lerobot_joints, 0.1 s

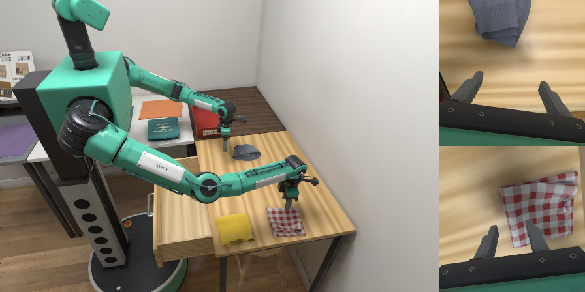R joints 56 13 -42 41 40 -86 25, 764 -239 863, -1 0 -100, -16 -99 1, 47. L joints 47 32 -61 96 55 -97 40, 569 161 907, -2 1 -100, -23 -97 0, 95. Torso joints 763. Base. Camera 369 -907 1739, 12 78 -62, 99 -16 -1
{"right_j1.pos": 55.6, "right_j2.pos": 12.8, "right_j3.pos": -42.5, "right_j4.pos": 41.5, "right_j5.pos": 40.4, "right_j6.pos": -86.4, "right_j7.pos": 24.8, "right_grip.pos": 43, "left_j1.pos": 46.9, "left_j2.pos": 31.5, "left_j3.pos": -60.9, "left_j4.pos": 95.8, "left_j5.pos": 55.2, "left_j6.pos": -96.6, "left_j7.pos": 39.7, "left_grip.pos": 86, "t1.pos": 763.3, "forward.pos": 0.0, "left.pos": 0.0, "turn_left.pos": 0.0}

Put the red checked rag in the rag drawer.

{"right_j1.pos": 55.6, "right_j2.pos": 12.4, "right_j3.pos": -42.5, "right_j4.pos": 40.4, "right_j5.pos": 40.3, "right_j6.pos": -85.5, "right_j7.pos": 24.4, "right_grip.pos": 43, "left_j1.pos": 51.0, "left_j2.pos": 27.3, "left_j3.pos": -58.9, "left_j4.pos": 84.1, "left_j5.pos": 54.9, "left_j6.pos": -96.1, "left_j7.pos": 39.2, "left_grip.pos": 96, "t1.pos": 763.2, "forward.pos": -0.1, "left.pos": 0.0, "turn_left.pos": 0.0}
